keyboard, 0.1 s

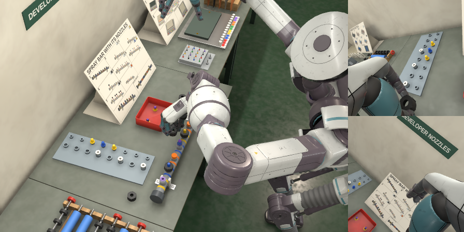R 64 897 1356, 0 100 0, -99 0 10, 119, tips 21 -14 152, 30 130 154, 6 130 155. L 44 1252 1078, 0 100 0, 87 0 49, 15, tips 22 -33 153, 23 -81 155, 9 -55 79. Base. Camera 1398, 3 73 68, 100 -4 0

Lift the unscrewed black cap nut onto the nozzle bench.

L> a15 f11 w7 e6 x15
